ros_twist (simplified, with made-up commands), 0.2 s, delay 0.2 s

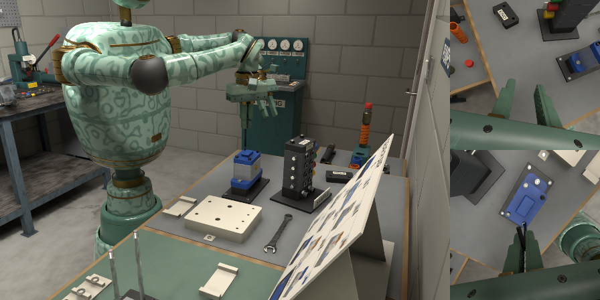R 519 -50 199, 0 -1 -100, -70 -72 0, 5. L 516 174 176, 48 -32 -82, -54 -84 0, 30. Base. Camera 908 -1000 506, -41 84 -35, 90 43 0

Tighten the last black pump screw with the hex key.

right_twist: {linear: {x: 0.002, y: -0.002, z: -0.002}, angular: {x: -0.03, y: -0.02, z: 2.15}}
right_gripper: {position: 0.000}
left_twist: {linear: {x: 0.000, y: 0.000, z: 0.000}, angular: {x: 0.00, y: 0.00, z: 0.00}}
left_gripper: {position: 0.030}
cmd_vel: {linear: {x: 0.000, y: 0.000}, angular: {z: 0.00}}
